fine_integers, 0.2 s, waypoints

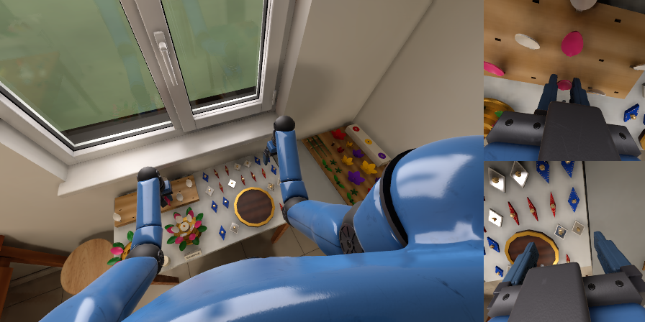R 524 -341 964, 0 0 -100, 0 -100 0, 94. L 550 202 846, 0 1 -100, 2 -100 -1, 24. Base. Camera 97 -23 1705, 52 -18 -83, -33 -94 0
52351,-34083,96376,31416,-1,-11,9400,54970,20214,84638,-31278,-325,-10,2431,0,0,0

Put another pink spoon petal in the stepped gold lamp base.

52350,-34088,96374,31416,-1,-5,9400,52842,21429,90440,-31145,2985,-103,2277,-8,13,8
